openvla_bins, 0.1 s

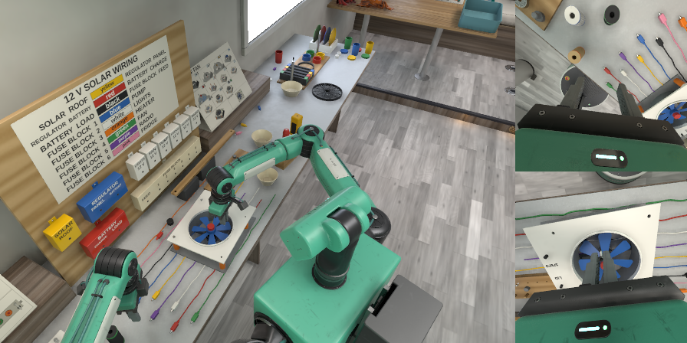R -123 176 1260, -1 71 70, -40 64 -65, 8. L -321 359 924, -1 72 70, -11 -69 71, 56. Base. Camera 1160, 1 -71 -70

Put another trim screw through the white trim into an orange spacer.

128 142 113 129 118 119 0 128 128 128 128 128 128 131 128 128 128
